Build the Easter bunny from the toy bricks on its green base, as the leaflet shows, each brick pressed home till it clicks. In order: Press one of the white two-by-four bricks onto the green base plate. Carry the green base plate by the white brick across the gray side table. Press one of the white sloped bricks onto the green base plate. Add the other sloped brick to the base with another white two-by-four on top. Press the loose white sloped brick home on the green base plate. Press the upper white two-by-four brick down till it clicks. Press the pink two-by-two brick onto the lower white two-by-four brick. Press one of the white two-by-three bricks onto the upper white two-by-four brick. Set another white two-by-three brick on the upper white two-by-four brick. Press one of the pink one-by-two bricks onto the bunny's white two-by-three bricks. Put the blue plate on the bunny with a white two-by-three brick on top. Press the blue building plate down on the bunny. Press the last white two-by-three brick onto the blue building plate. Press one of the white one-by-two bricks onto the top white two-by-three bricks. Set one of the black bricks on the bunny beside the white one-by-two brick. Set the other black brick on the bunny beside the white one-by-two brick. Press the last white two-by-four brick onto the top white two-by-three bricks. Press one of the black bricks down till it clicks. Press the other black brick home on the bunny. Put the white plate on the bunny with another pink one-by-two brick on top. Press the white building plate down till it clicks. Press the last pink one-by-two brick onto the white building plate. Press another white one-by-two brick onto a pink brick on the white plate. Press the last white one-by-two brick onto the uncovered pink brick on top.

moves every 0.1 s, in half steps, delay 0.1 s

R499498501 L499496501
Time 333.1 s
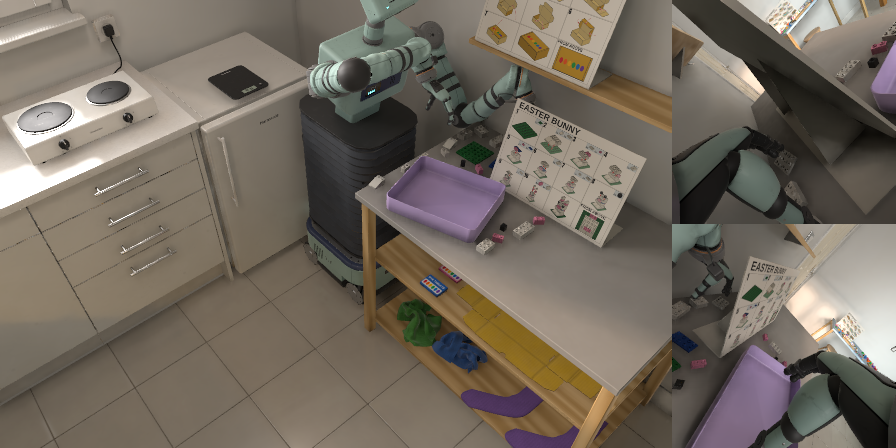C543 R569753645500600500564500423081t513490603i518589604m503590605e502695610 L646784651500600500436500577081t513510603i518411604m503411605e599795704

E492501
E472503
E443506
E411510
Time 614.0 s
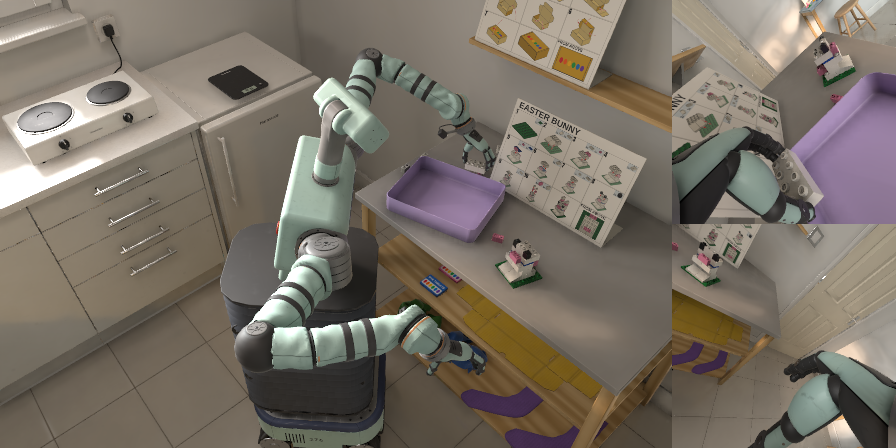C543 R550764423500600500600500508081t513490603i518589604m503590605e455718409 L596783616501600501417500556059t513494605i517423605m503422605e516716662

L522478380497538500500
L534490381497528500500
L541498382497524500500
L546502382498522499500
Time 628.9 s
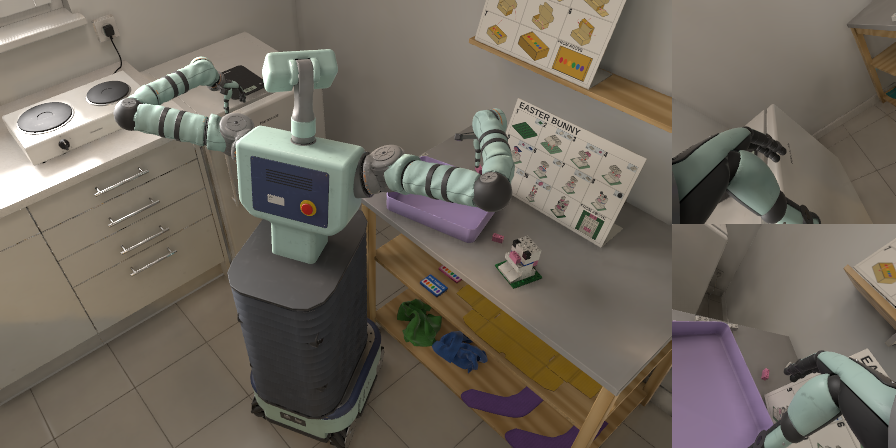C543 R592764610500600500519500598081t513490603i518589604m503590605e580718514 L397764684500600500449500414072t513503604i517419605m503418606e341719605

B502506550
B501505545
B501505539
B502504533
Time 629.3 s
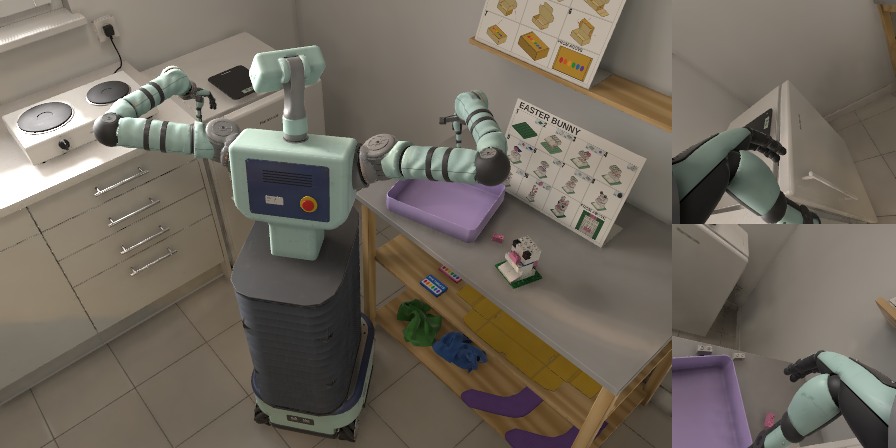C543 R580764631500600500503500600081t513490603i518589604m503590605e584718535 L375764674500600500463500407072t513503604i517419605m503418606e333719587

B501503527
B501503520
B501502513
B500501506
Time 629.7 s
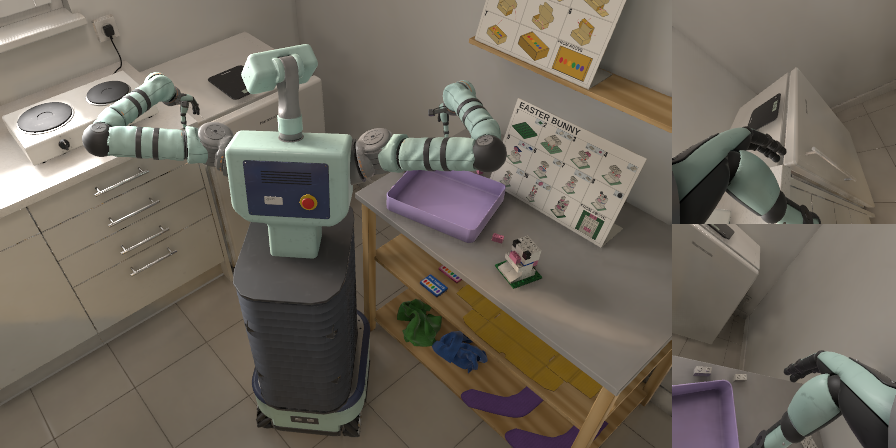C543 R572764643500600500494500600081t513490603i518589604m503590605e584718547 L364764668500600500471500404072t513503604i517419605m503418606e330719577

hold
hold
hold
hold
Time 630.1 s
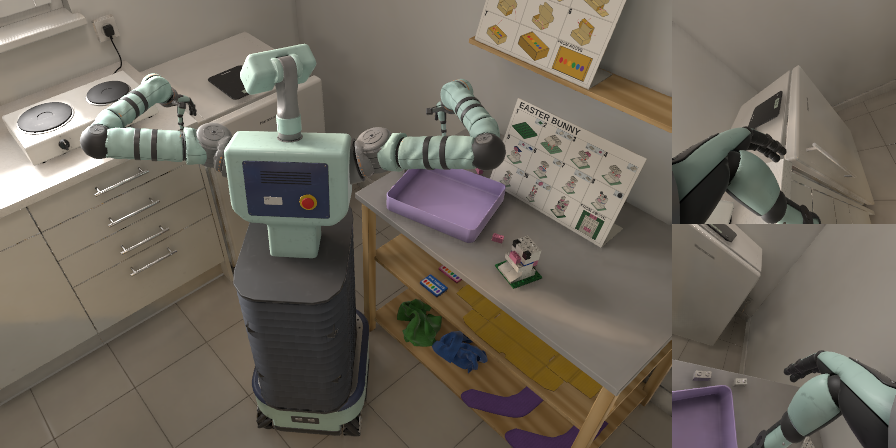C543 R571764644500600500493500600081t513490603i518589604m503590605e584718548 L363764666500600500472500404072t513503604i517419605m503418606e329719576

hold
hold
hold
E492500
E471500
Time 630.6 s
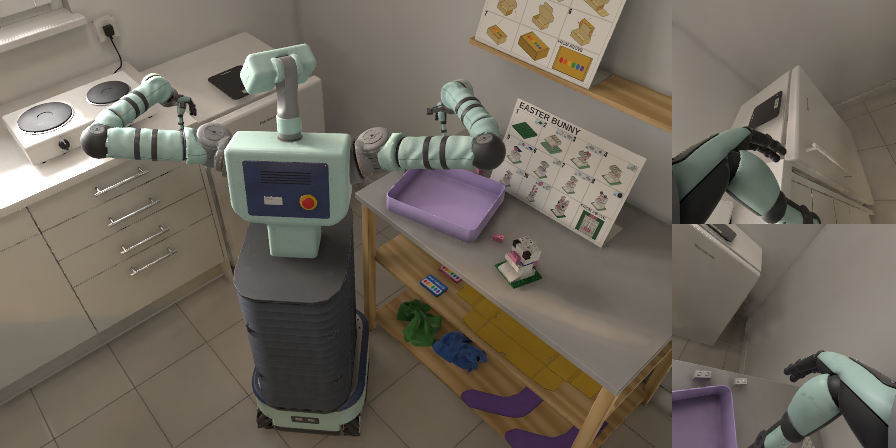C543 R571764644500600500493500600081t513490603i518589604m503590605e584718548 L363764666500600500472500404072t513503604i517419605m503418606e329719576

E442500
E410500
E383500
E362500
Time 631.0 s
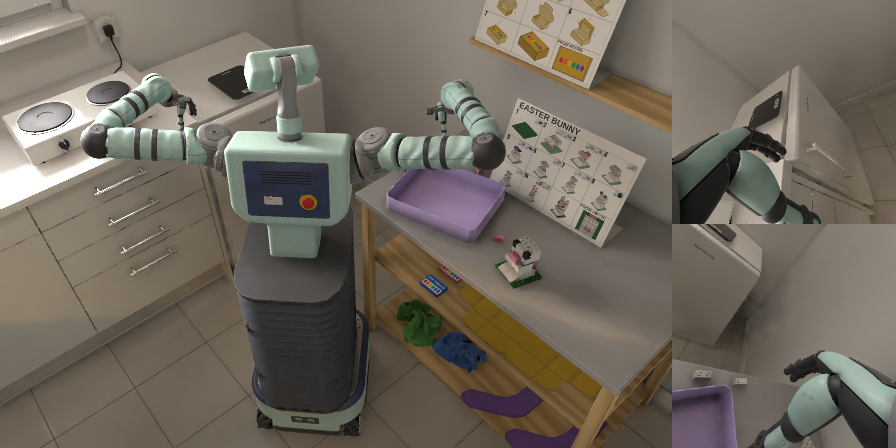C543 R571764644500600500493500600081t513490603i518589604m503590605e584718548 L363764667500600500472500404072t513503604i517419605m503418606e329719576

E351500
E349500
E358500
E376500
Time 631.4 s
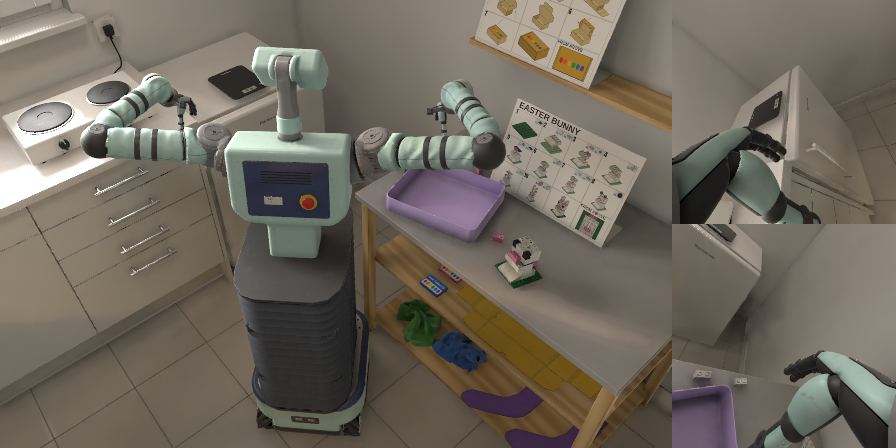C543 R571764644500600500493500600081t513490603i518589604m503590605e584718548 L363764667500600500472500404072t513503604i517419605m503418606e329719576

E403500
E436500
hold
hold
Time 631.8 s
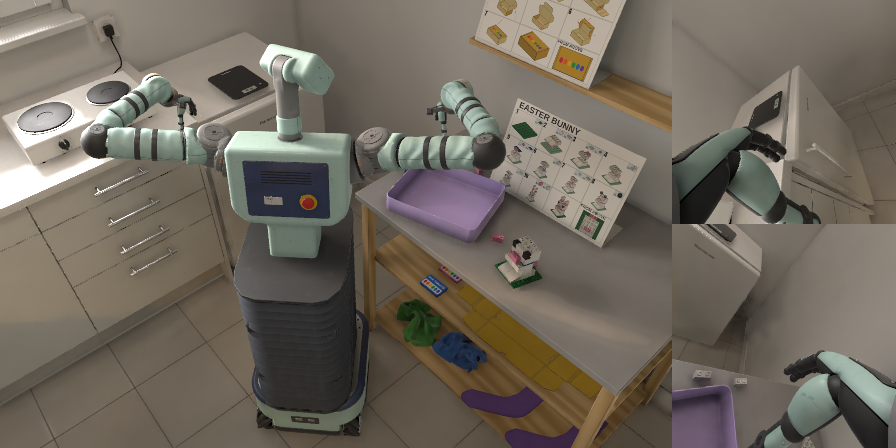C543 R571764644500600500493500600081t513490603i518589604m503590605e584718548 L363764666500600500472500404072t513503604i517419605m503418606e329719576

hold
hold
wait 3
R507504499500508500500t500505501i500495501m500494500
R514512500500520500500t500511501i500489501m500489500
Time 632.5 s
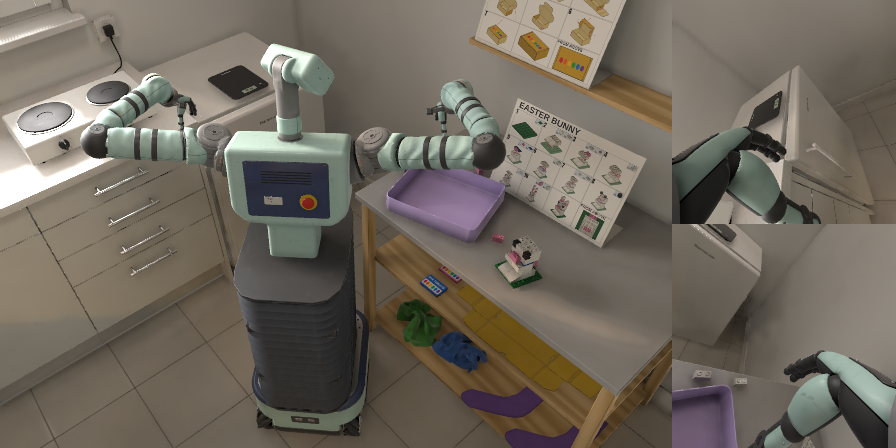C543 R571764644500600500493500600081t513490603i518589604m503590605e584718548 L363764667500600500472500404072t513503604i517419605m503418606e329719576

R525524504500536500500t500511501i500488501m500488500
R538534505500550500500t500512500i500489500m500488500
R547542506501558499500t500511500i500489500m500488500e506492521
R551546507501564499500t500512500i500489500m500488500e512496533
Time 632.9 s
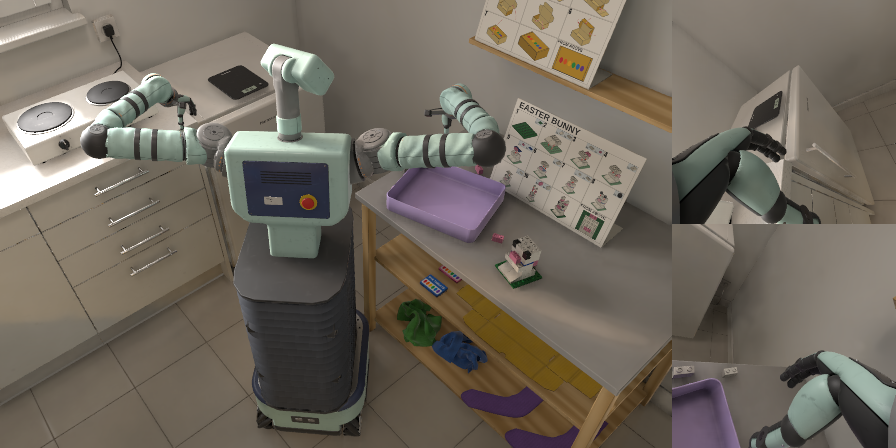C543 R577770645499600499520501598061t513502605i518576606m503576605e584715550 L363764666500600500472500404072t513503604i517419605m503418606e329719576

R555548509501568499500t500504500i500499500m500499500e514496544
R558550509500568497500t500508499i500496499m500498499e517498556
R561554509500568497500t500502500i500497500m500497500e518504563
R563558509501568499500t500501500i500497500m500498500
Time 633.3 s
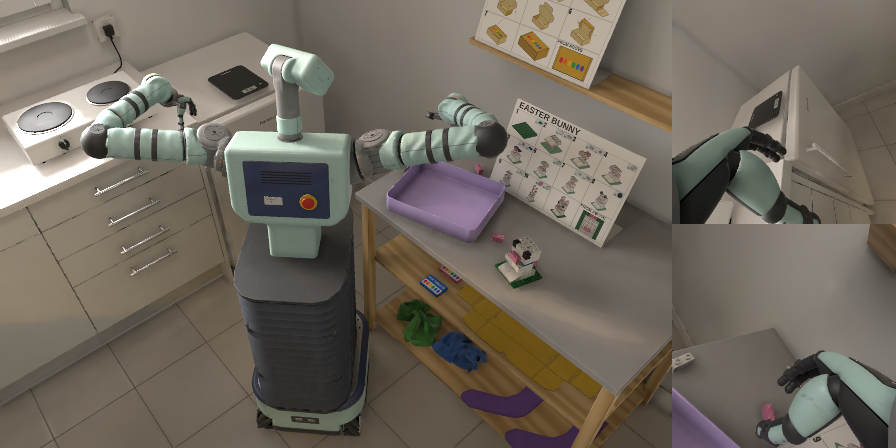C543 R589781647499600500565501576044t513512604i518568605m503569605e587715559 L363764666500600500472500404072t513503604i517419605m503418606e329719576

R565560510501566499500t500505500i500495500m500496500
R563562509500562497500t500501500i500499500m500499500
R551558507500548497500i500501500
R537552504499534499500t500498500i500502500
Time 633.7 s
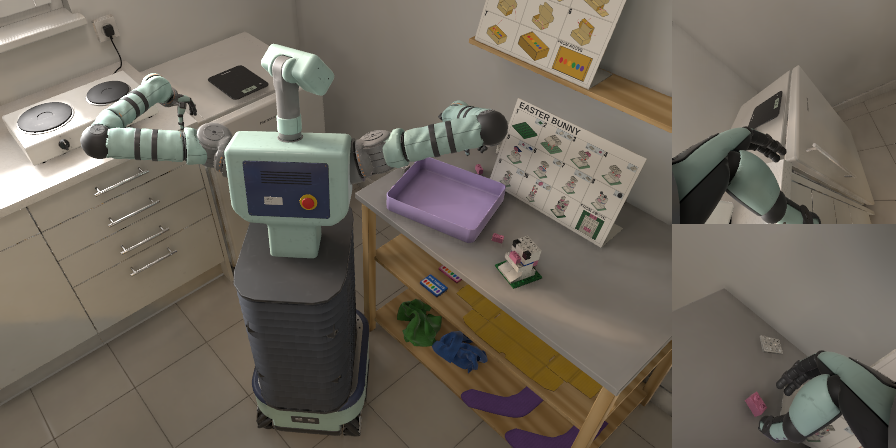C543 R603795649499600500593501536035t513516604i518563605m503564605e590717574 L363764667500600500472500404072t513503604i517419605m503418606e329719576

R520536501499520499500
R507520499
R500508497
hold
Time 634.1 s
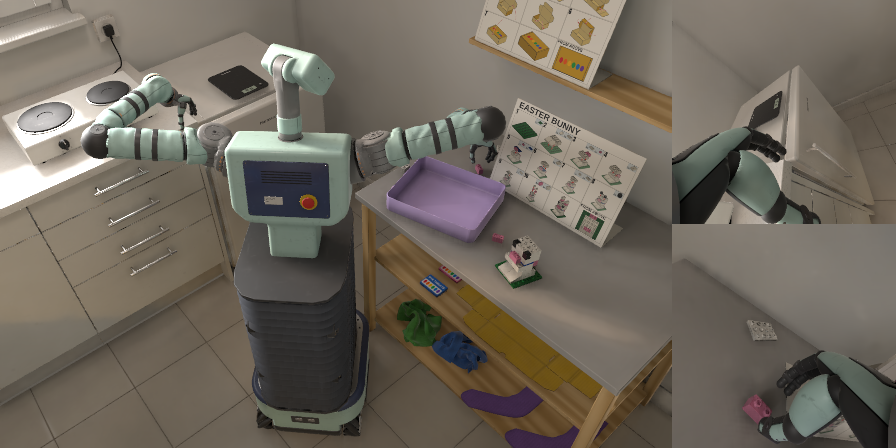C543 R608804650500600499598500520038t513514604i518565605m503565605e591720582 L363764667500600500472500404072t513503604i517419605m503418606e329719576

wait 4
R500496500
hold
hold
R499498499
hold
Rt500503500i500497500m500498500
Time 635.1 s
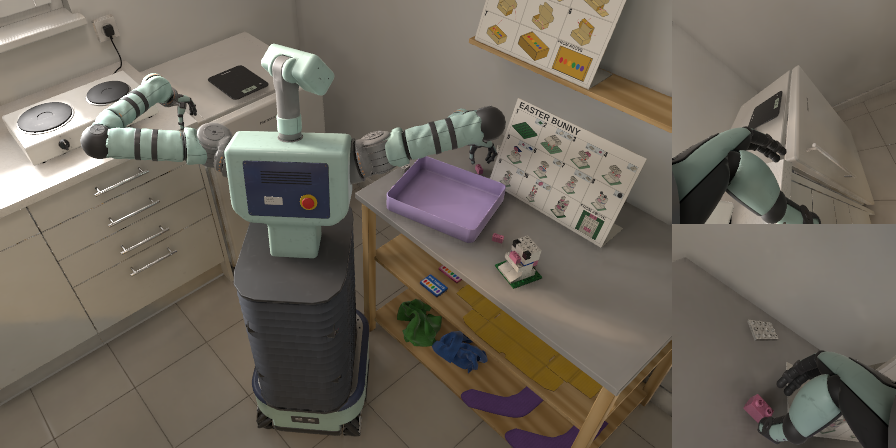C543 R608805650500600499598500520038t513514604i518565605m503565605e591720583 L363764667500600500472500404072t513503604i517419605m503418606e329719576

R499504499t500505500i500495500m500495500
R499512499t500505500i500495500
R499522499t500504500i500495500m500495500
R499528499t500504500i500495500m500495500
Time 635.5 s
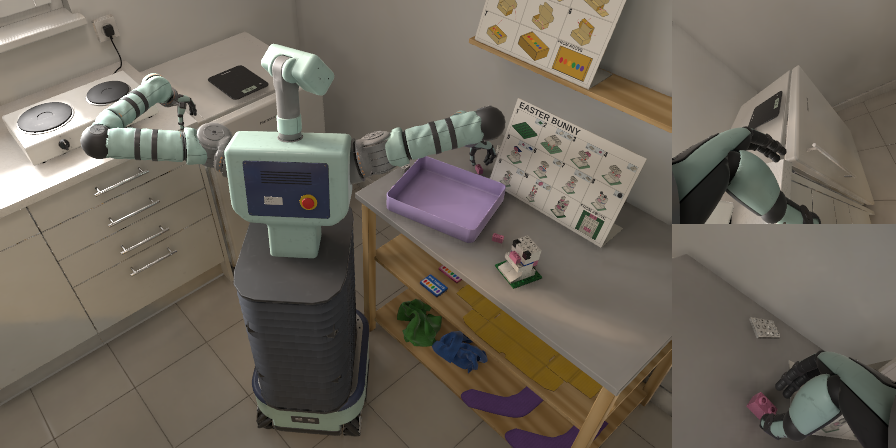C543 R608807650500600499598500520029t513519604i518560605m503560605e591721583 L363764666500600500472500404072t513503604i517419605m503418606e329719576

R499524499t500504500i500495500m500495500
R499514499503500500500t500504500i500495500m500495500
R499506499t500504500i500495500m500495500
R500500497t500504500i500495500m500495500
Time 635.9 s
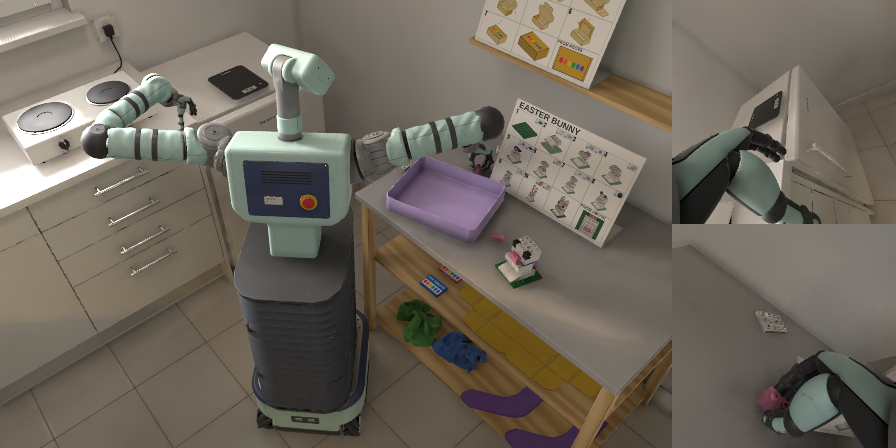C543 R608812650500600500598500520018t513523605i518554605m504554605e591723586 L363764667500600500472500404072t513503604i517419605m503418606e329719576

Rt500504500i500494500m500495500
Ri500494500m500495500
Ri500498499m500500499
Rt500508498i500497498m500499499
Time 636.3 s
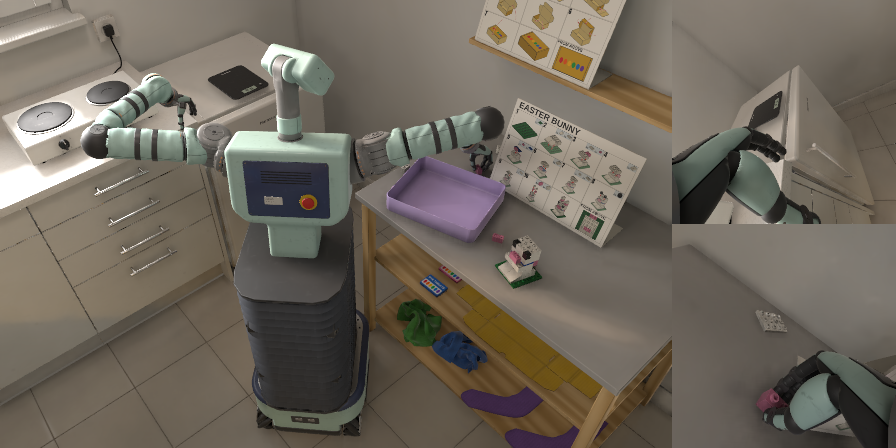C543 R608813650500600500598500520013t513524605i518549606m503550606e591723586 L363764666500600500472500404072t513503604i517419605m503418606e329719576

R500494500t501512496i499495497m500498498
R500484500t501512496i499493498
R504472504500504500500i499492498m500496499
R521462522500514500500i500491497
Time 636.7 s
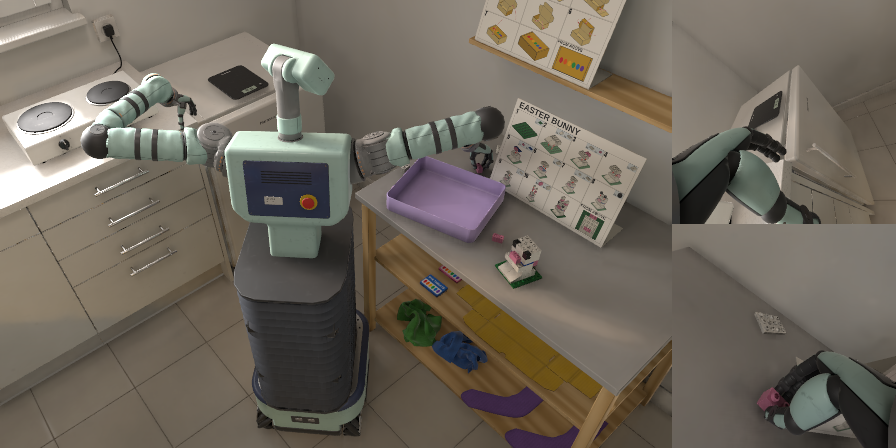C543 R608811651500600500598500520011t513526604i517550606m503551605e591723586 L363764667500600500472500404072t513503604i517419605m503418606e329719576

R538460544500526500500
R559470568499538499500e488512577
R574482587499548499500e478524611
R571492584501548499500
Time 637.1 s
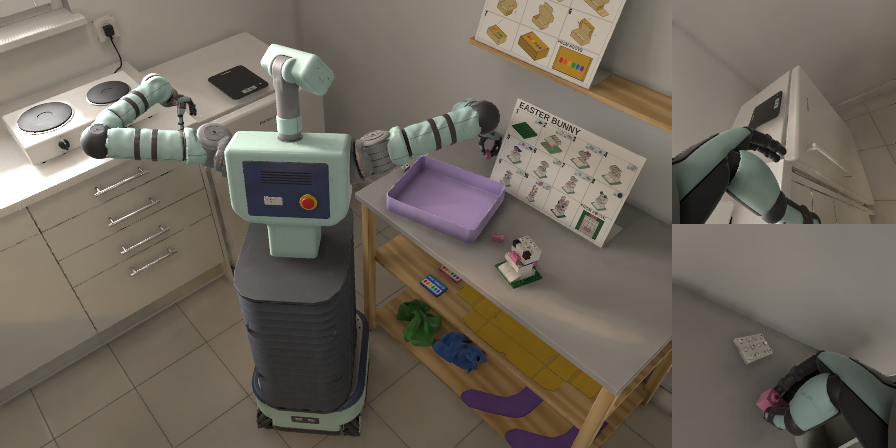C543 R619804663500600500600500496011t513526604i518549605m503550605e590724594 L363764666500600500472500404072t513503604i517419605m503418606e329719576

R559500571501540499500
R537504542503526497500
R516506517503512497500
R507504504
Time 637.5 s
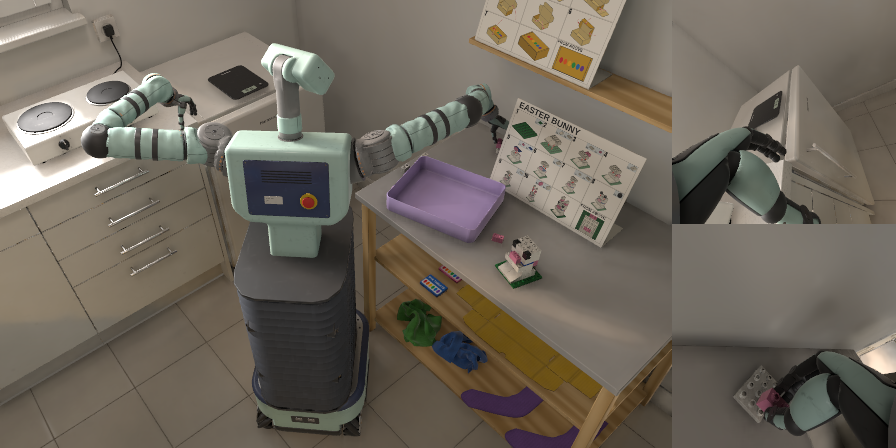C543 R630805676499600500595501470011t513526604i518549605m503550605e583732616 L363764667500600500472500404072t513503604i517419605m503418606e329719576

hold
hold
hold
R499502499500500497500
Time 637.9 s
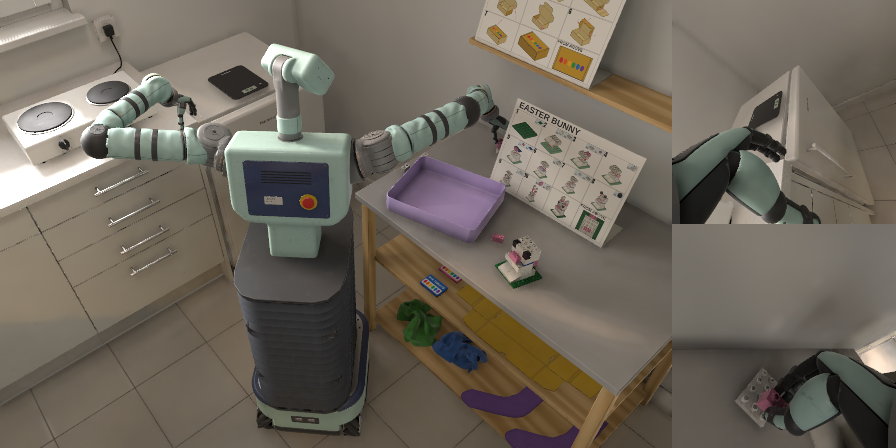C543 R630806676500600501595501470011t513526604i518549605m503550605e582734617 L363764666500600500472500404072t513503604i517419605m503418606e329719576

R497508500497502497500
R497514500496502496500
R499516499496502496500
R499514499
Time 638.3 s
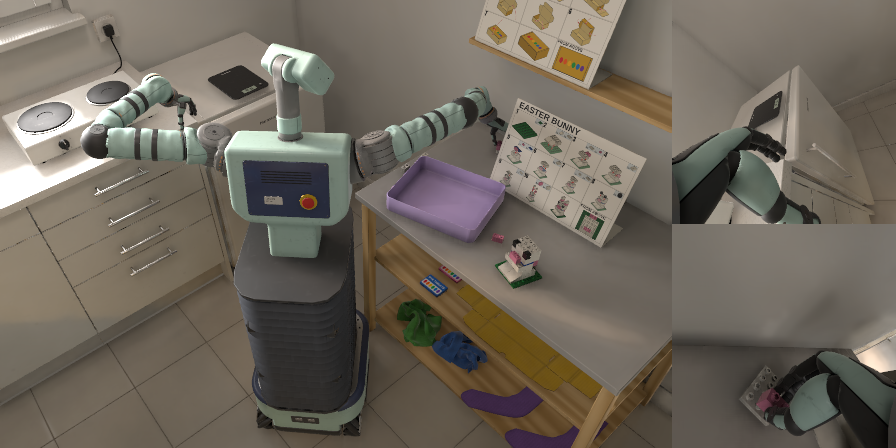C543 R630808677502600499595497469011t513526604i518549605m503550605e581736619 L363764667500600500472500404072t513503604i517419605m503418606e329719576

R499508499
R499502499
hold
hold
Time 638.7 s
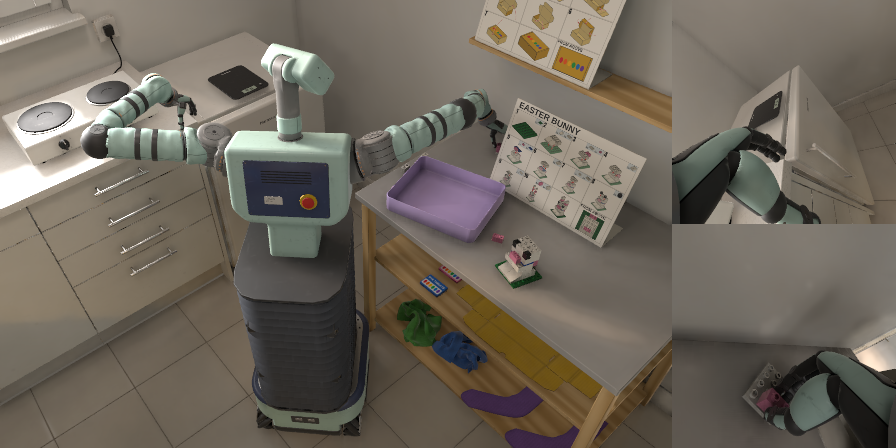C543 R630810677503600498595497468011t513526604i518549605m503550605e580738620 L363764666500600500472500404072t513503604i517419605m503418606e329719576

hold
R499500499t502518494i499489496m501494497
R499502499t503526490i499484493m501491496
R500502497t503527489i499483493
Rt503526489i498483492m500491496
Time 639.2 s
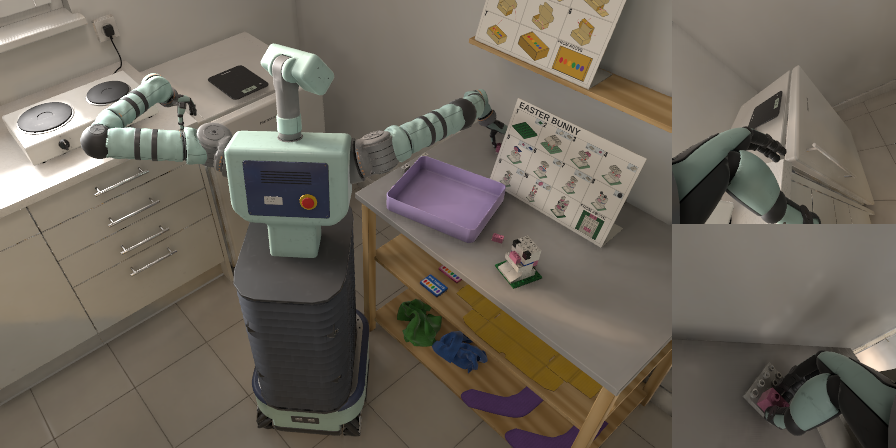C543 R630811677503600498595497468010t513526604i518549605m504550605e580738621 L363764666500600500472500404072t513503604i517419605m503418606e329719576

hold
hold
hold
hold
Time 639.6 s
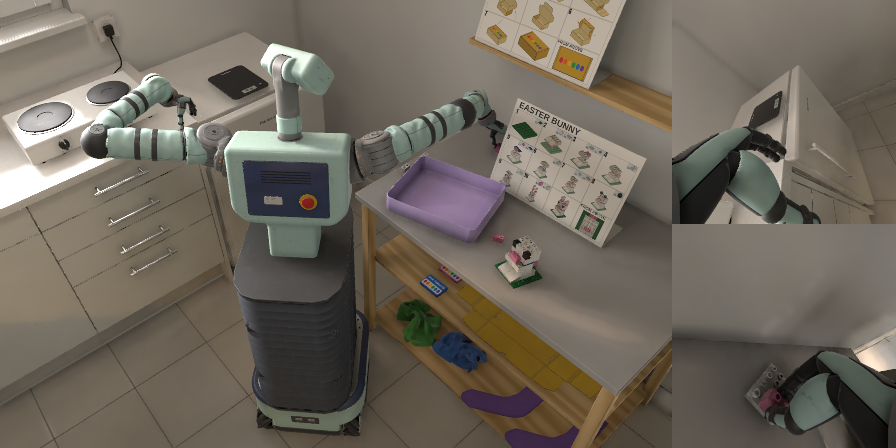C543 R630811677503600498595497469010t512527604i514549605m504549605e580738621 L363764667500600500472500404072t513503604i517419605m503418606e329719576

R499488496
R496476496500498500500
R482458495500488500500
R464446490500474500500
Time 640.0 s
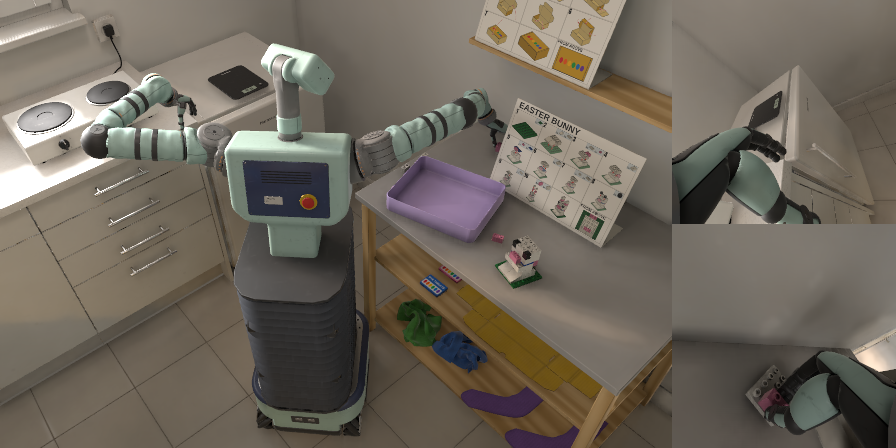C543 R630809677503600498595497469010t513527604i514549605m504549605e581736619 L363764667500600500472500404072t513503604i517419605m503418606e329719576

R441444484500456503500
R420448479500444503500
R410452477500436503500
R409454479500434506500
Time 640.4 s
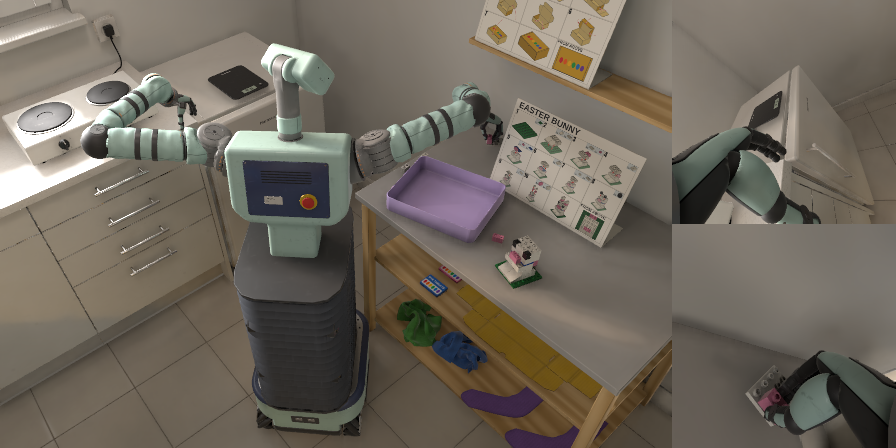C543 R617798674503600499600497500009t513527604i514549605m504548605e587725605 L363764666500600500472500404072t513503604i517419605m503418606e329719576

R409454479500434506500
R409454479498432504500t501526488i503482492
R409454479498432504500
R407454477500432503500
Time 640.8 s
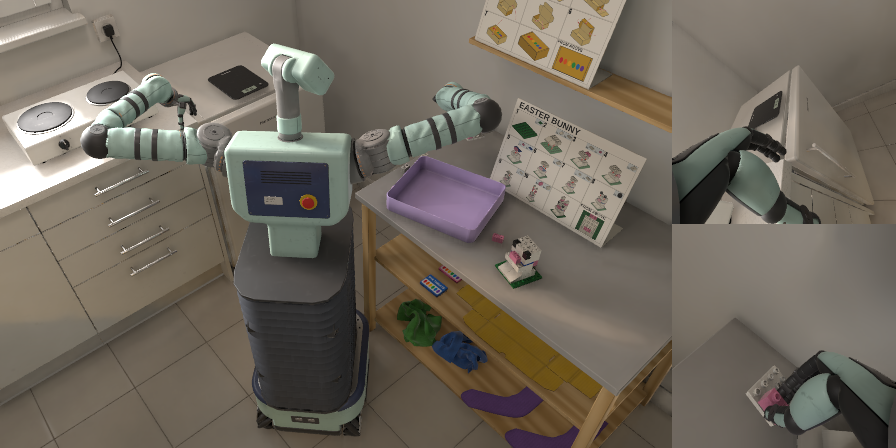C543 R597788670502600500587499549009t513527604i514549605m504548605e590719588 L363764667500600500472500404072t513503604i517419605m503418606e329719576

R407454477500432503500
R409454479499432501500
R414456482499436501500
R423460482500442503500
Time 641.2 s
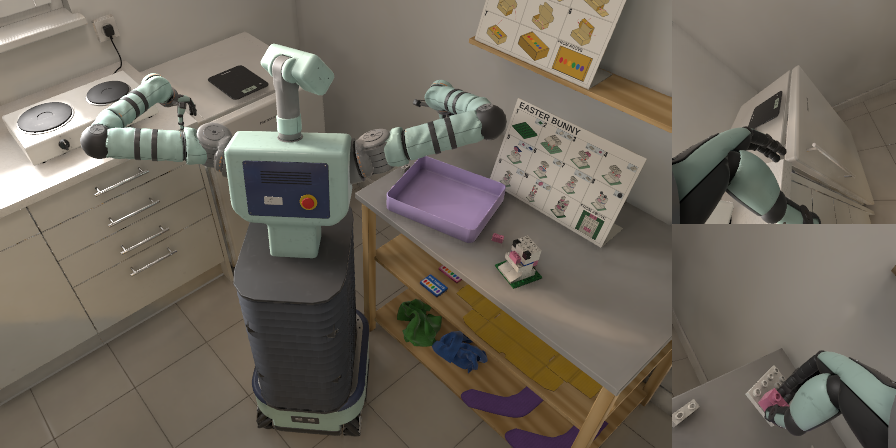C543 R576778665501600500551499586009t513527604i514549605m504548605e590716577 L363764666500600500472500404072t513503604i517419605m503418606e329719576

R445470486500458503500
R466480490499474501500
R483490494499488501500t501526489i503481492m500493496
hold
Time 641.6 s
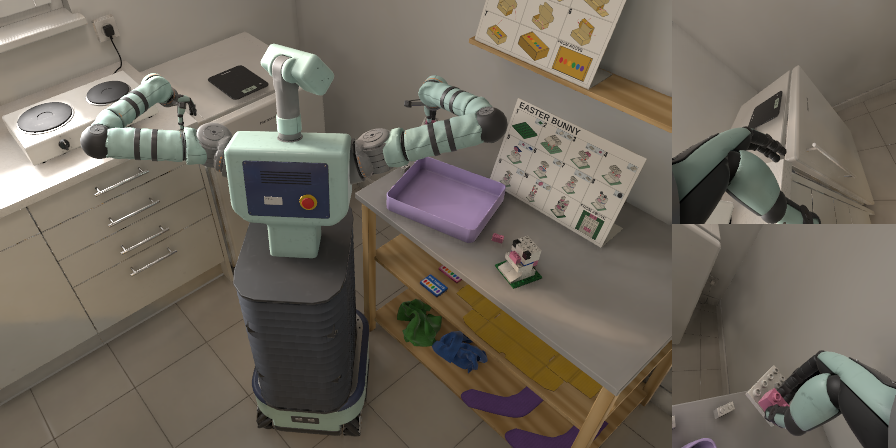C543 R564772663501600500521500598009t513527604i514549605m504548605e589715573 L363764666500600500472500404072t513503604i517419605m503418606e329719576

hold
hold
hold
hold
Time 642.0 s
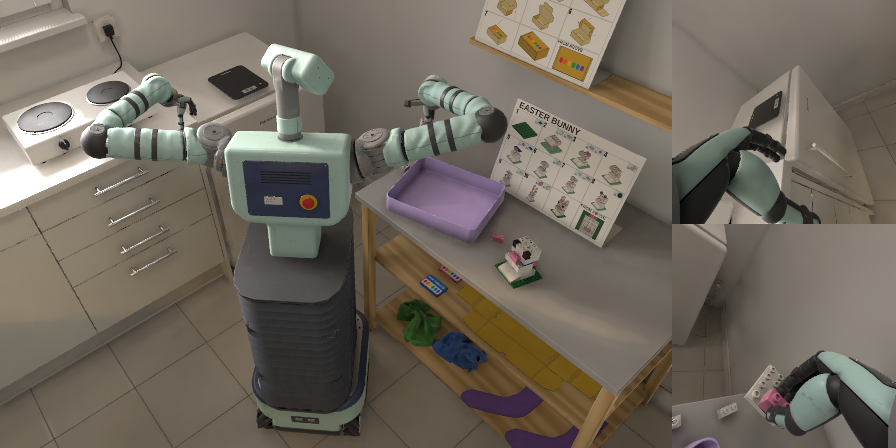C543 R563772662500600500519500598010t511527604i515549605m503549605e589715572 L363764667500600500472500404072t513503604i517419605m503418606e329719576

hold
B496496493
B488488478
B479479463
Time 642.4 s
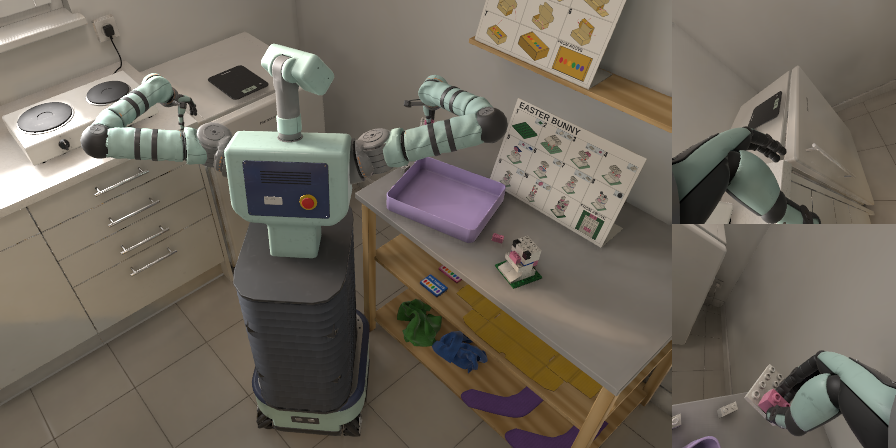C543 R564772661501600500520500598010t511527604i515549605m503549605e590715571 L364765667500600500471500404072t513503604i517419605m503418606e330719576

B471472450
R510498490 B466467440
R502498494502498501500 B463464435
B462463434
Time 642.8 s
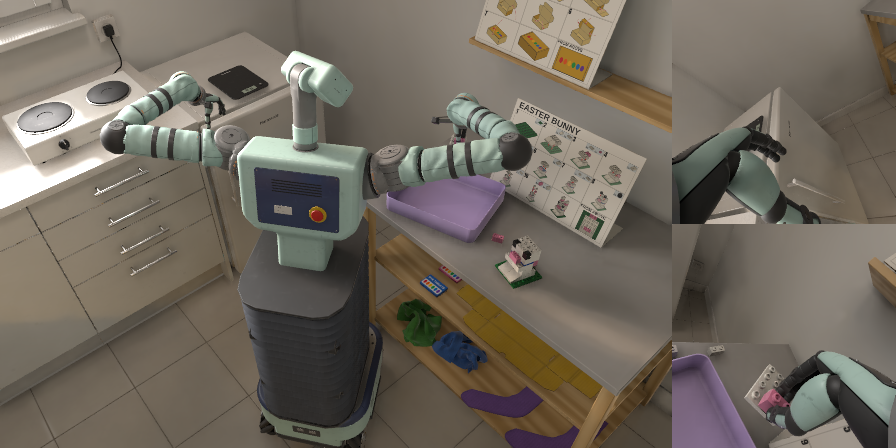C543 R588772630500600500535500594010t511527604i515549605m503549605e600715537 L391764665500600500457500410072t513503604i517419605m503418606e343719581

R496496502 B464466438
B469471446
B477477458
B485485473
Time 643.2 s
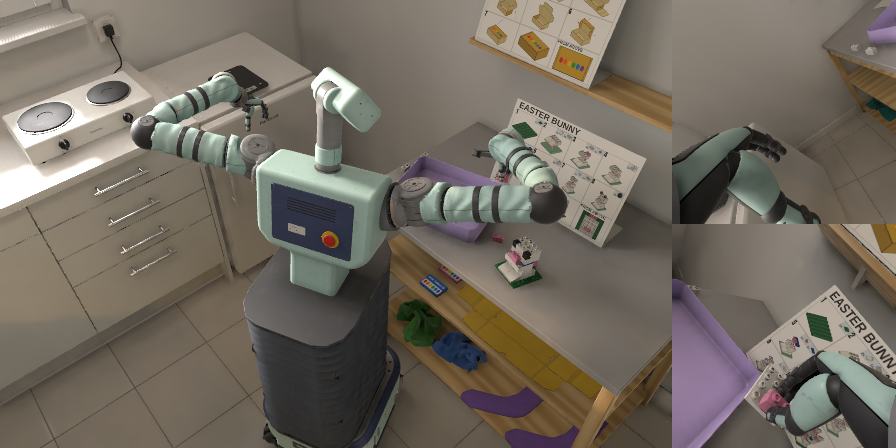C543 R612772586499600501551500586010t511527604i515549605m503550605e605715493 L425764658500600500441500419072t513503604i517419605m503418606e362719584

B493492488
B499492489
B499482477
B497469462
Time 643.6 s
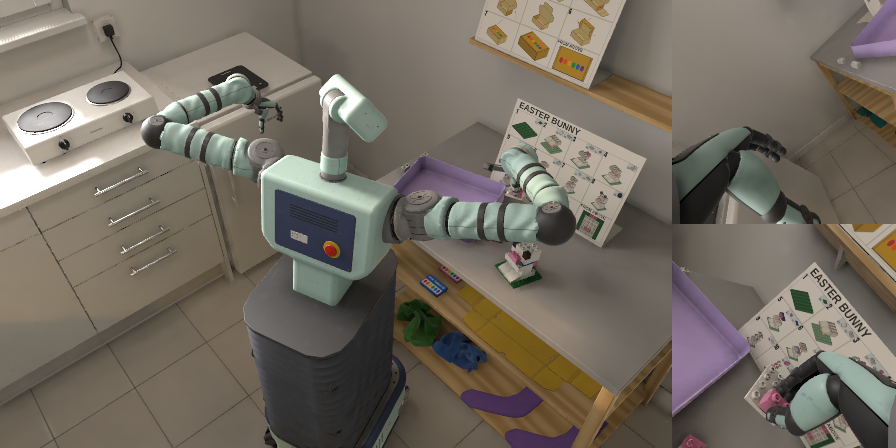C543 R617771572500600500556500583010t511527604i515549605m503550605e606715480 L435764656500600500436500423072t513503604i517419605m503418606e369719586

B495459449
B494452440
B493448435
B493448435
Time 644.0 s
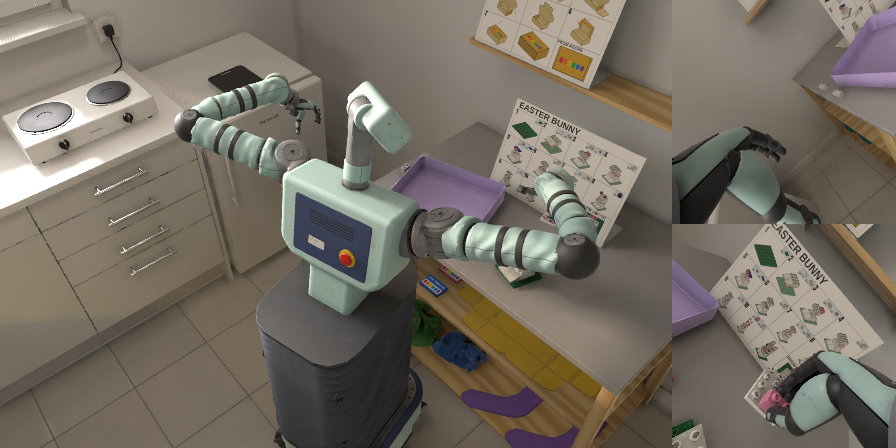C543 R638772540500600500568500573010t511527604i515549605m503550605e612715450 L470764650500600500425500433072t513503604i517419605m503418606e393719591

B494452440
B495460449
B497470462
B499482478
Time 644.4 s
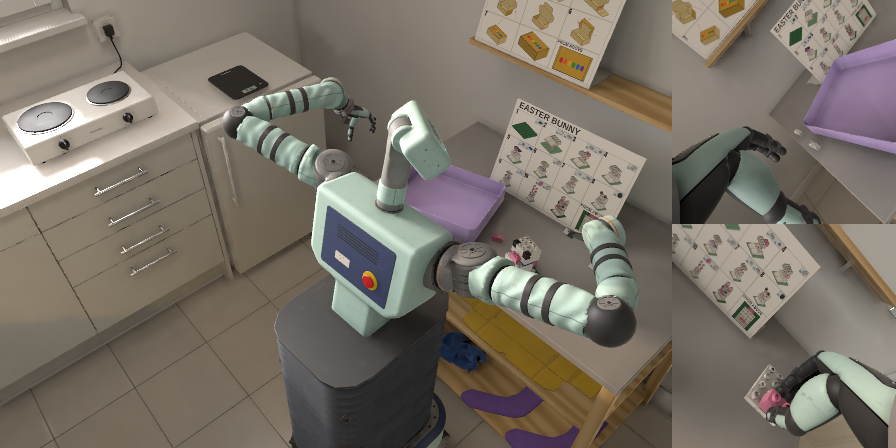C543 R656772497500600501580500560010t511527604i515549605m503550605e613715414 L511764635500600500415500448072t513503604i517419605m503418606e424719592

hold
Rt504525490i501482492m501492497
hold
hold
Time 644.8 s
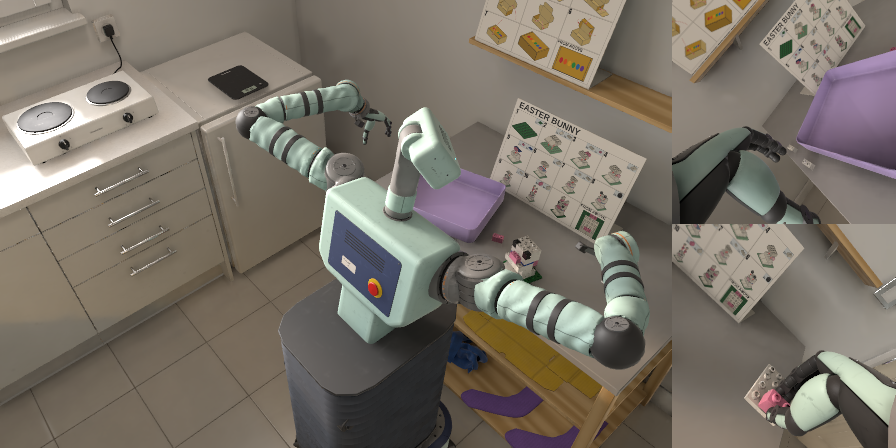C543 R658772488500600500582500557010t511527604i516549605m503550605e613715406 L519764632500600500413500452072t513503604i517419605m503418606e431719592

Rt504526489i499485493m500491495
hold
Rt505526489i497487494m500490495
Ri496490496
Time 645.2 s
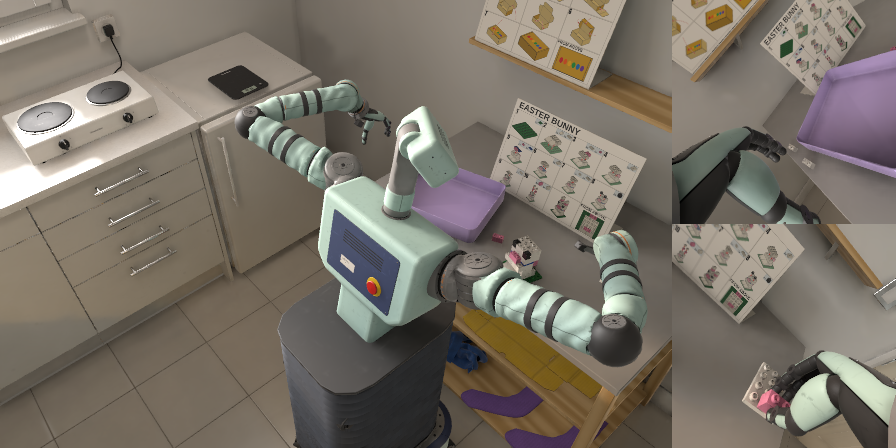C543 R658772488500600500583500557010t510526604i521547605m503550605e613715406 L519764632500600500413500451072t513503604i517419605m503418606e431719592

Rt506526489i496489495
Ri498486494m501491496
Ri498484493
E510500
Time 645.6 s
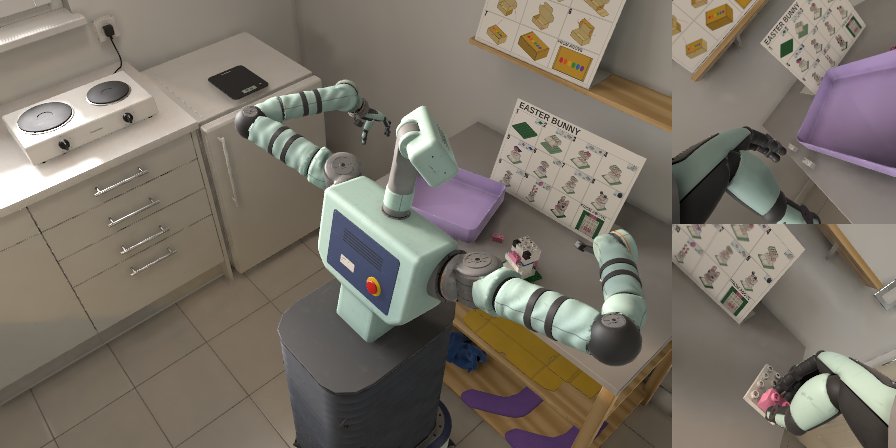C543 R658772489500600500582500557010t512527604i519549605m503550605e613715406 L518764633500600500413500451072t513503604i517419605m503418606e431719592

E535500
E569500
E598500
E612500
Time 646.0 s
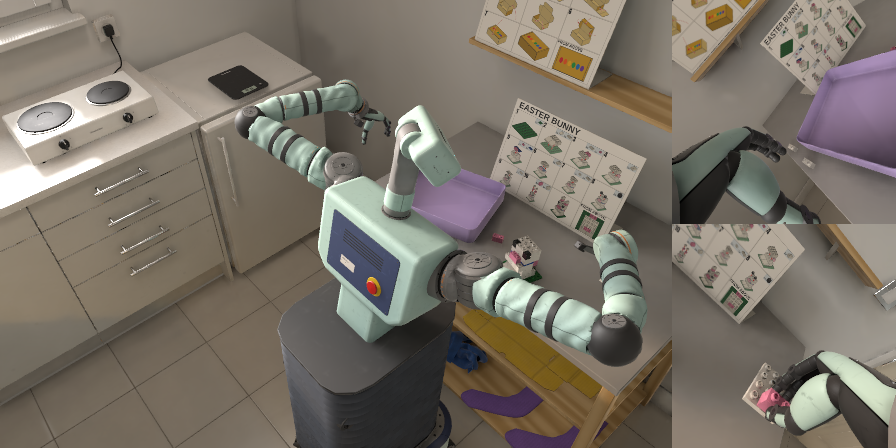C543 R658772489500600500582500557010t512527604i520549605m504550605e613715406 L518764632500600500413500451072t513503604i517419605m503418606e431719592

E606500
Rt506525489i496485493m500490495 E582500
E549500
hold
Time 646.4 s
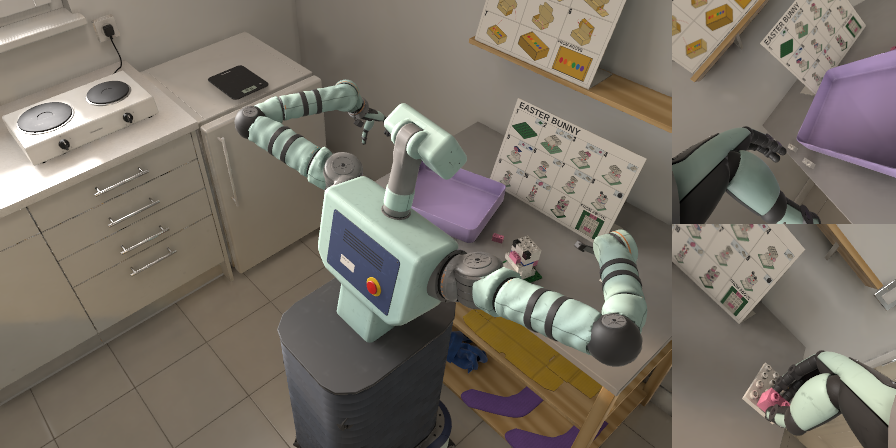C543 R658772489500600500582500557010t512527604i519549605m503550605e613715406 L518764632500600500413500451072t513503604i517419605m503418606e431719592

Ri500481492m501493497
hold
Rt501525490i502479491
hold
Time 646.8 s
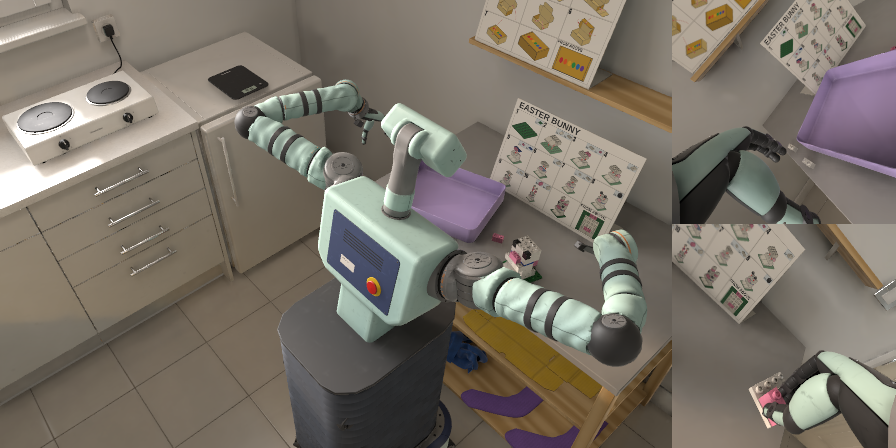C543 R658772489500600500582500557008t517528604i513550605m503547604e613715406 L518764632500600500413500451072t513503604i517419605m503418606e431719592

Rt499524489i502479490m500495498
Rt499525489i500481491
hold
Ri498483493
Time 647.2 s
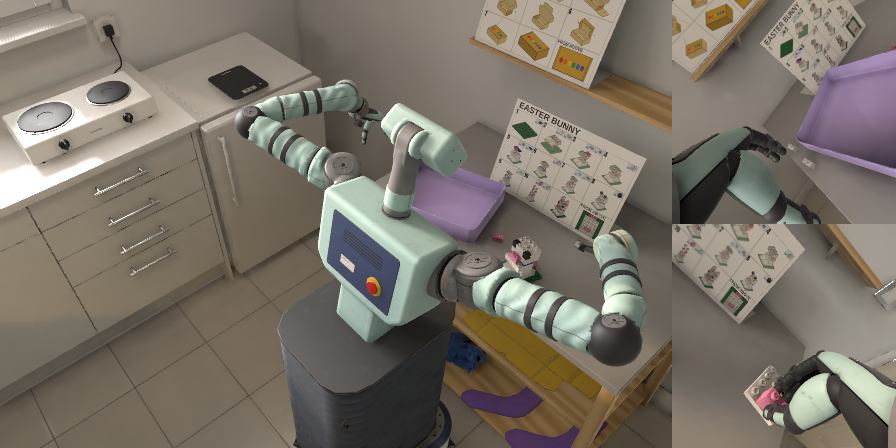C543 R658772489500600500582500557010t514527604i519549605m503549605e613715406 L518764632500600500413500451072t513503604i517419605m503418606e431719592

Ri500482492
hold
hold
R488498511500490500500
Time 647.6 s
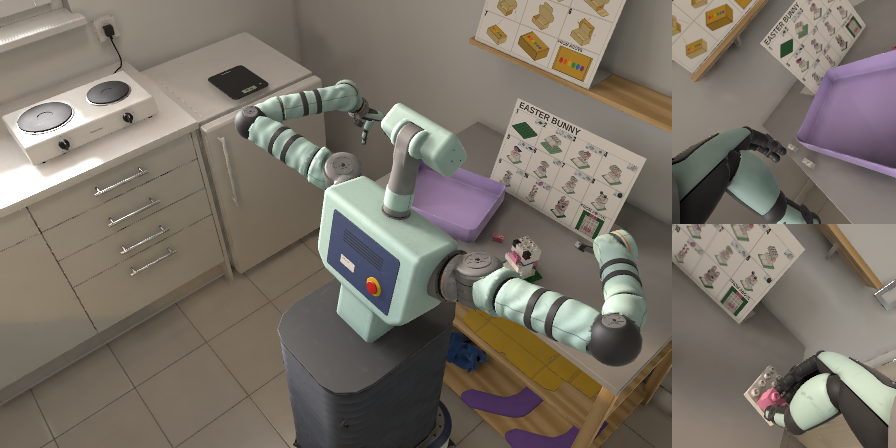C543 R658772489500600500582500557010t513527604i518549606m503549605e613715406 L518764632500600500413500451072t513503604i517419605m503418606e431719592

R475500526500478500500
R457504548500460500500
R440506565500444500500
R431508575501434498500
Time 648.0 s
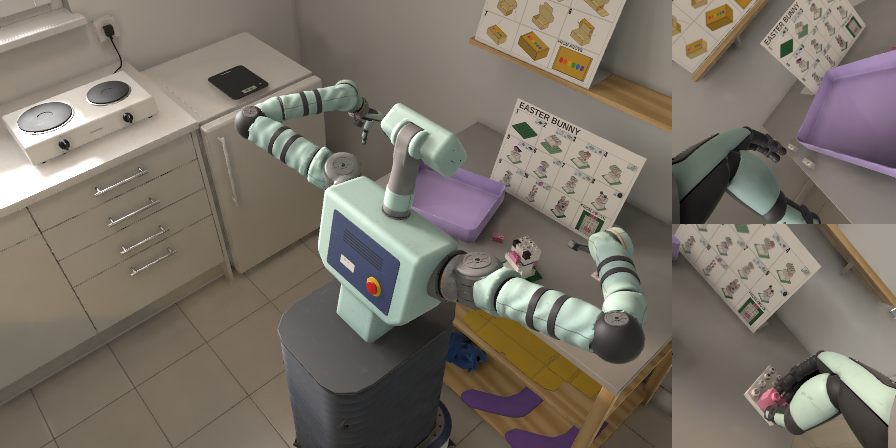C543 R653773495500600500571500570010t513527604i518549606m503549605e615715408 L518764632500600500413500451072t513503604i517419605m503418606e431719592

R429508578503430500500
R431508575503428500500
R435506571506428500500
R438506568507428501500
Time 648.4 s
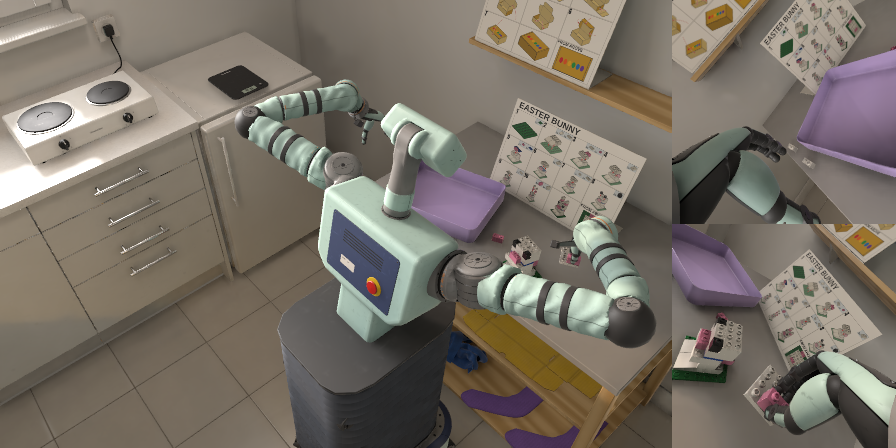C543 R638775512501600500526499597010t513527604i518549606m503549605e624716418 L518764632500600500413500451072t513503604i517419605m503418606e431719592

R440506565507430501500e541514569
R447510557506438500500e537516568
R457514548504448501500e532522561
R473514529503466503500e520518541
